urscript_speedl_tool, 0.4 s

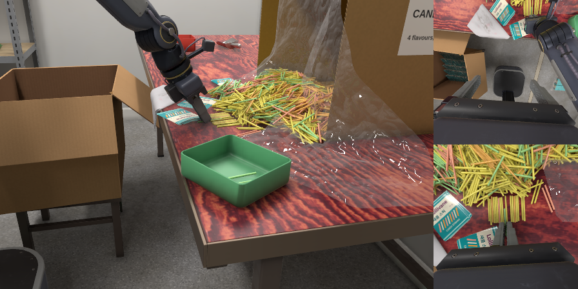R -20 312 847, 45 87 21, 43 0 -91, 5. L -252 15 906, 0 100 0, 24 0 -97, 110. Camera 327, 1 41 91, 100 -3 0

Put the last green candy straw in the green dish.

speedl(in_tool([0.002, -0.001, -0.002, 0.00, 0.00, 0.00]), a=5) # right
rq_move(250) # right
speedl(in_tool([0.000, 0.000, 0.000, 0.00, 0.00, 0.00]), a=5) # left
rq_move(0) # left
